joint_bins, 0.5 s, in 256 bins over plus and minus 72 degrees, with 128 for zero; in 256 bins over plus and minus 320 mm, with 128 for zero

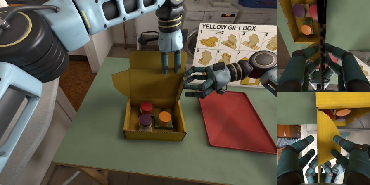R joints 54 63 -48 97 136 -71 -157, 476 -159 168, -1 91 -40, -100 0 3, 41, tips 19 -29 131, 19 29 131, -19 26 131, -19 -28 131. L joints 114 -4 -95 54 120 -90 -121, 494 -93 225, -3 -18 -98, 100 -1 -3, 0, tips 19 5 130, 19 -7 130, -19 -7 131, -19 5 130. Torso joints 592. Base. Head 2 47. Camera 132 1 492, 68 3 -73, 4 -100 0

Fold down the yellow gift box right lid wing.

130 122 127 128 123 131 133 8 128 133 127 128 121 126 128 121 126 128 135 126 128 128 128 128 128 128 128 0 128 128 128 128 128 128 128 128 128 128 128 128 128 128 128 128 128 128
